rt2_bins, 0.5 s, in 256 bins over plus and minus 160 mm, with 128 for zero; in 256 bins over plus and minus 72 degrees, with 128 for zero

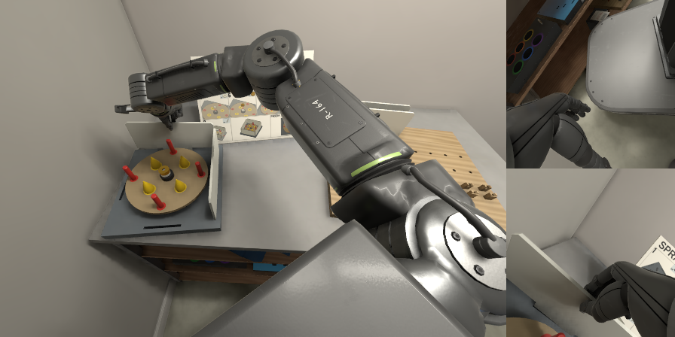R 680 -86 959, 5 2 -100, 88 -47 4, 0, tips 13 33 104, 20 45 105, 6 45 105, -9 35 47, -18 35 43. L 110 258 432, -30 35 -89, -57 68 46, 81, tips 13 10 103, 18 -89 104, 3 -90 105, -11 -90 102, -24 -88 86. Base. Head -32 52. Camera 117 -39 1376, 52 -33 -79, -53 -85 0

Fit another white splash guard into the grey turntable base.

0 130 132 124 125 130 128 255 128 128 128 128 128 128 128 128 128 128 128 128 128 128 128 128 128 128 128 128 128 0 128 128 128 128 128 128 128 128 128 128 128 128 128 128 128 128 128 128 128 128
